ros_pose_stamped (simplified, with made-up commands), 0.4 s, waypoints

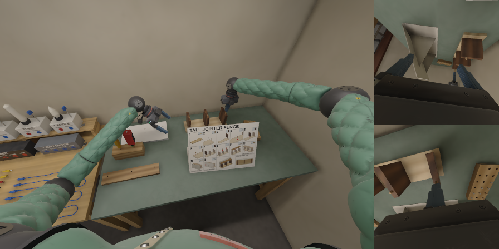R 941 -233 170, 0 0 -100, 26 -97 0, 0. L 713 166 230, 1 -70 -71, 100 1 0, 110. Base. Camera 146 6 859, 67 4 -74, 7 -100 0
right_pose: {position: {x: 0.9405, y: -0.2330, z: 0.1703}, orientation: {x: 0.992, y: 0.129, z: -0.001, w: 0.000}}
right_gripper: {position: 0.0000}
left_pose: {position: {x: 0.7129, y: 0.1657, z: 0.2304}, orientation: {x: 0.651, y: 0.657, z: -0.268, w: 0.270}}
left_gripper: {position: 0.1097}
base: {forward: 0.0000, left: 0.0000, turn_left: 0.000}

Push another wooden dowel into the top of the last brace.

right_pose: {position: {x: 0.9397, y: -0.2325, z: 0.1504}, orientation: {x: 0.992, y: 0.129, z: -0.001, w: 0.000}}
right_gripper: {position: 0.0003}
left_pose: {position: {x: 0.7122, y: 0.1659, z: 0.2309}, orientation: {x: 0.651, y: 0.657, z: -0.268, w: 0.270}}
